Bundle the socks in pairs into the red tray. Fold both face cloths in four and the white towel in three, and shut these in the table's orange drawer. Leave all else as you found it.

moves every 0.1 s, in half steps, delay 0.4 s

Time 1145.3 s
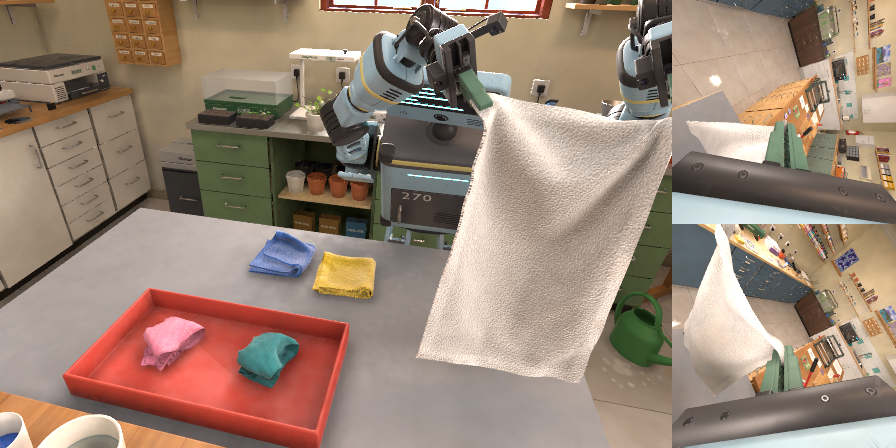C530 R554537396522538410466416457003e506568490 L613533381474550417440425474004e658564466

R490540532516502507500e473502505 L493538536511502502500
R487534539516498501500 L491534540512502500500
R490528543518496497500 L492528544514502497500
R491526547519494494500 L491524549516502497500
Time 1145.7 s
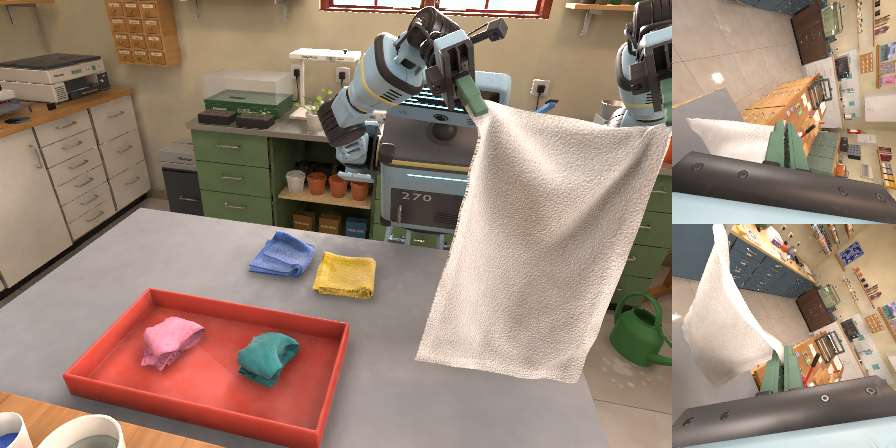C530 R552542399516544412469417453003e503569490 L612538384473553420439426472004e663568465

R493524548521492492500 L493524550518502499500
R493524548521492492500 L495526550518502497500
R495526546521494492500 L495526548516502497500
R497530545519494494500 L497530545516502497500
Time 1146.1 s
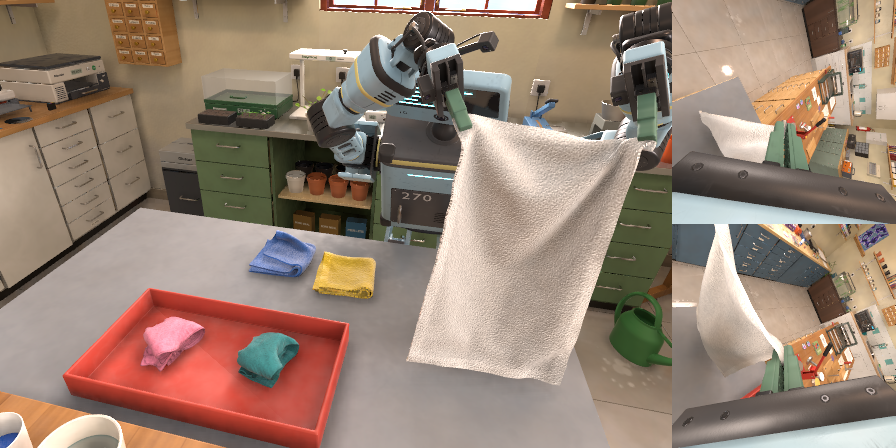C530 R550549406517553417470422445003e498570491 L611544391472559424439428467004e666570465

R499532545517494495500 L500534545515500495500
R500536545515496495500 L503536546515500495500
R500538545515496495500 L503538546517502495500
R502538544515494495500 L502540544517502495500
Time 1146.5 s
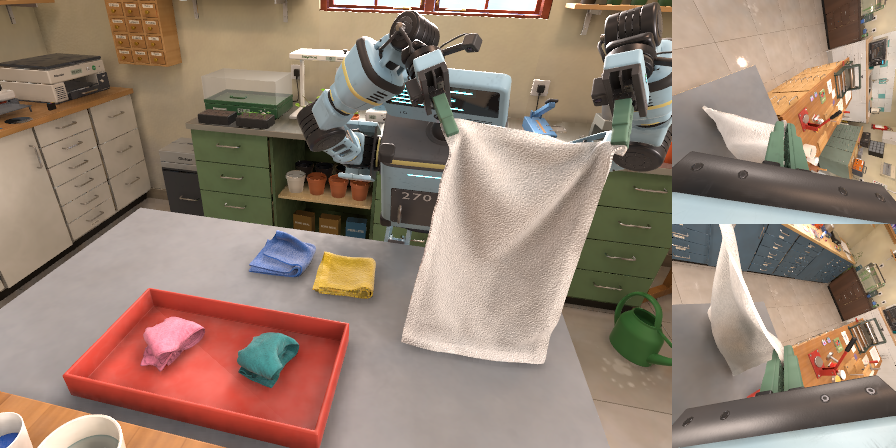C530 R549555417525564427468435431003e491573491 L609550403472569433437434459004e669571465

R502540542517494493500e474520503 L502540544515500495500
R502540540515496493500 L502540542515500495500
R501536538513496495500 L504538540515500495500
R503532534511496496500 L503534534513500495500
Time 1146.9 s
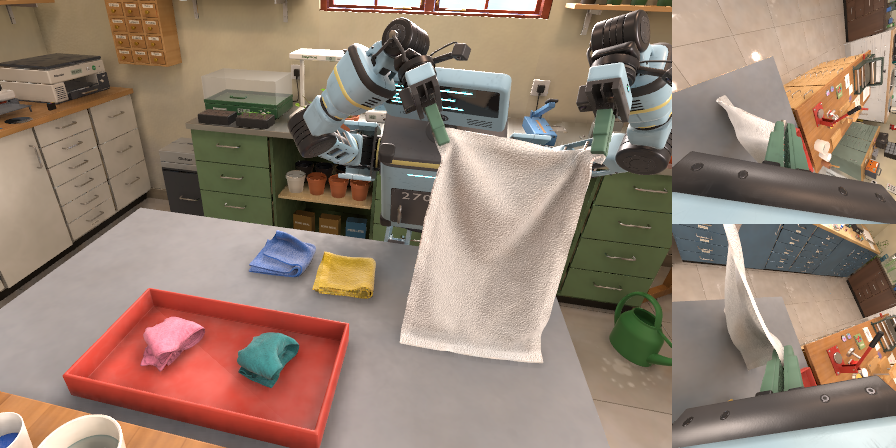C530 R549562426529570434468442425003e487577491 L610557412474576440435441453004e672572465

R502528530511496496500 L501526528511500496500
R501516518 L501514518
hold
R500500500
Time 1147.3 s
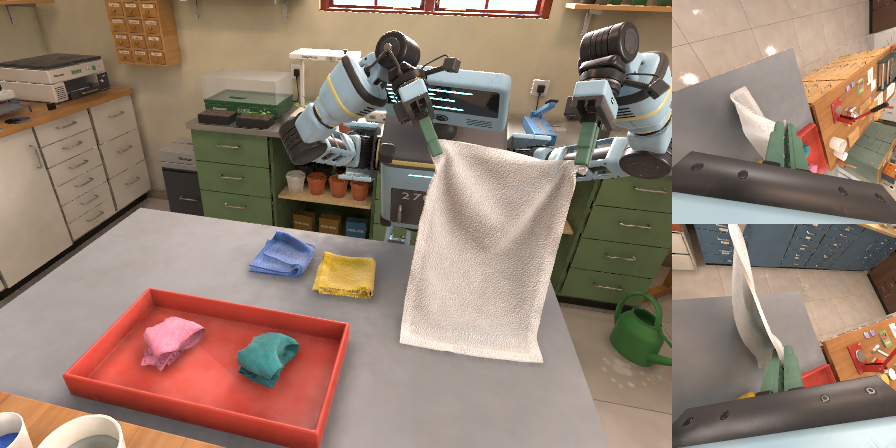C530 R550570435535574443469452418003e481582492 L610566421477583449433448447004e675575465

hold
hold
hold
L500500498
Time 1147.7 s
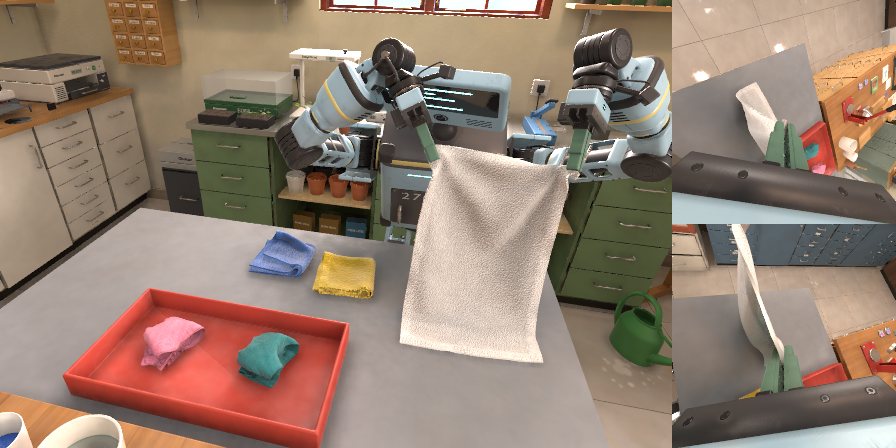C530 R550574439537576447469457415003e479584492 L610570425478585453432452445004e676576465

L498500498
hold
hold
hold
